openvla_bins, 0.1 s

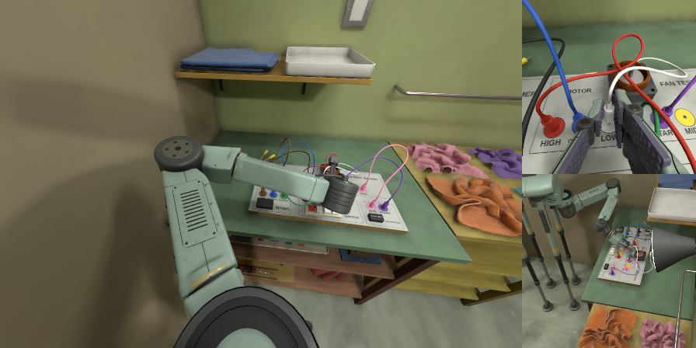R 226 16 637, 20 -13 97, 97 16 -18, 13. Base. Camera 514, 0 -73 -69

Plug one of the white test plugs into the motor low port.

128 128 127 123 126 130 24 128 128 128
